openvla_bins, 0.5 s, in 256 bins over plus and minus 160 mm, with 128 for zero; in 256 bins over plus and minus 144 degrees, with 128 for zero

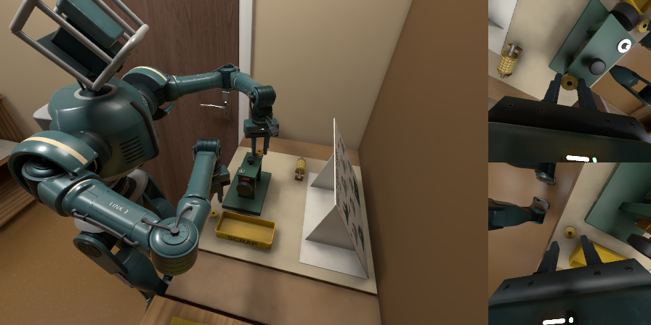R -104 126 839, -2 78 62, 91 -24 34, 42. L 54 -40 914, -2 78 62, -99 7 -13, 31. Base. Camera 715, 2 -78 -63

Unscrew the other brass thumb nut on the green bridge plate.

128 128 128 128 128 128 98 128 128 128 127 154 149 94 128 128 128
